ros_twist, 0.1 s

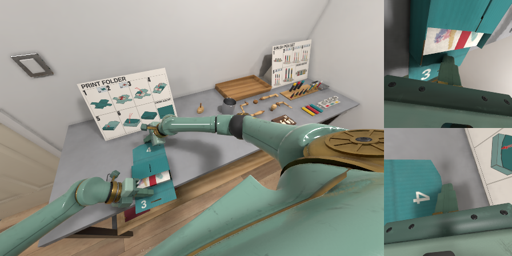R 589 -50 25, 46 56 -69, 88 -21 42, 0. L 336 27 16, -25 -68 -69, -7 -70 71, 0. Base. Camera 127 -41 582, 55 -35 -76, -54 -84 0

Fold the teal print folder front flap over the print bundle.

right_twist: {linear: {x: -0.033, y: 0.008, z: -0.004}, angular: {x: 0.00, y: 0.00, z: 0.00}}
right_gripper: {position: 0.000}
left_twist: {linear: {x: 0.000, y: 0.000, z: 0.000}, angular: {x: 0.00, y: 0.00, z: 0.00}}
left_gripper: {position: 0.000}
cmd_vel: {linear: {x: 0.000, y: 0.000}, angular: {z: 0.00}}
